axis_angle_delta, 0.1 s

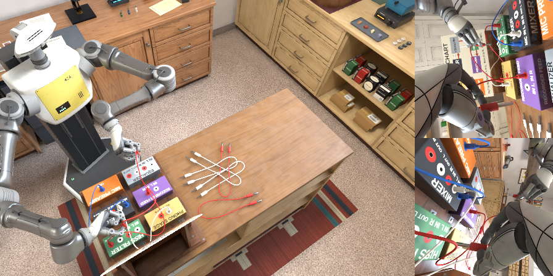R 752 -261 158, 61 54 -58, -66 75 0, 2, tips 17 37 122, 19 62 124, 7 49 69, -11 46 61. L 601 -16 223, 69 43 -59, -53 85 0, 1, tips 18 -39 122, 20 -63 124, 7 -48 68, -11 -47 60. Base. Camera 1198 -351 1288, -32 45 -83, 80 60 2

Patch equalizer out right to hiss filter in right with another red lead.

right position: 0.3 -0.6 -3.5; rotation: -0.19 0.08 0.98 3.1; gripper: 0.0; thumb: -0.1 0.8 -0.3; index: 0.1 -0.7 -0.4; middle: 0.0 0.0 -0.1; ring: 0.0 0.0 0.0
left position: -0.8 -1.3 -1.6; rotation: -0.32 0.66 -0.68 0.3; gripper: 0.0; thumb: 0.1 -1.1 -0.4; index: 0.1 1.0 -0.5; middle: 0.0 0.0 0.0; ring: 0.0 0.0 0.0
base: 0.0 0.0 0.0
